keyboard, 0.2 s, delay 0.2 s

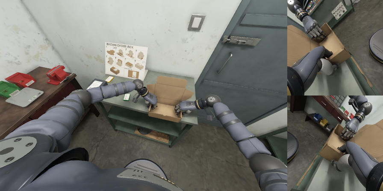R 255 609 341, -16 99 4, -96 -16 23, 4, tips 16 37 123, 21 56 125, 4 56 124, -12 59 120, -28 57 110. L 51 613 396, -3 100 3, -95 -4 30, 3, tips 18 -39 122, 19 -57 124, 3 -57 123, -12 -56 121, -26 -57 109. Base. Head 15 50. Camera 1474, 0 76 64, 100 0 0

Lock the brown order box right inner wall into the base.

R> a1 f5 k1 l3 x4 thumb 0 2 -2 index 0 -2 -2 middle 1 -1 -1 ring 0 -2 0 L> x3
